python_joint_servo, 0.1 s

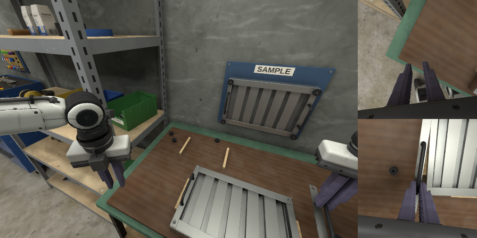R joints 95 108 -81 133 98 -101 -108, 247 -435 136, 0 -1 -100, 73 68 0, 7. L joints 110 25 -108 99 102 -77 66, 467 82 118, 8 -1 -100, -8 -100 0, 22. Torso joints 393. Base. Camera 156 -25 505, 82 -24 -52, -28 -96 0
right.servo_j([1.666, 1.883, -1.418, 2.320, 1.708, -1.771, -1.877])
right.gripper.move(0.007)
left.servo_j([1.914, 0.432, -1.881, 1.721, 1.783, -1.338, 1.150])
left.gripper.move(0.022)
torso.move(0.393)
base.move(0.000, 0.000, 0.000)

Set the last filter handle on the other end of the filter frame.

right.servo_j([1.663, 1.881, -1.409, 2.384, 1.741, -1.768, -1.910])
right.gripper.move(0.000)
left.servo_j([1.915, 0.432, -1.881, 1.722, 1.783, -1.338, 1.151])
